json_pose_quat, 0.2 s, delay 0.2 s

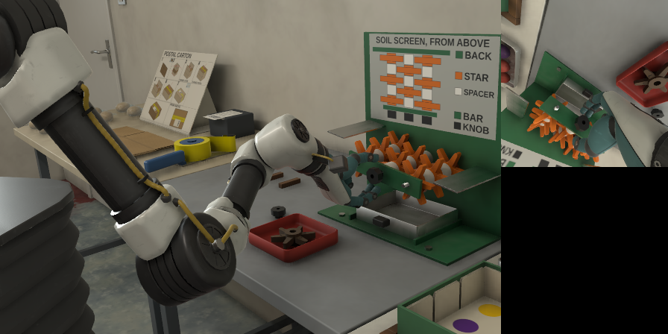R 523 -504 129, 81 -58 0, 4 6 -100, 45, tips 15 17 124, 23 77 125, 6 78 125, -10 41 61, -22 39 55. Base. Camera -504 -651 480, 89 34 -30, 33 -94 -8
{"arm": {"position": [0.523, -0.504, 0.129], "rotation": [0.346, -0.299, 0.642, -0.616], "gripper": 0.045, "thumb": [0.015, 0.017, 0.124], "index": [0.023, 0.077, 0.125], "middle": [0.006, 0.078, 0.125], "ring": [-0.010, 0.041, 0.061], "little": [-0.022, 0.039, 0.055]}, "base": [0.000, 0.000, 0.000]}

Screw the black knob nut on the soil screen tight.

{"arm": {"position": [0.534, -0.490, 0.142], "rotation": [0.317, -0.322, 0.630, -0.631], "thumb": [0.014, 0.017, 0.124], "middle": [0.007, 0.077, 0.125], "ring": [-0.010, 0.041, 0.064], "little": [-0.021, 0.039, 0.059]}}
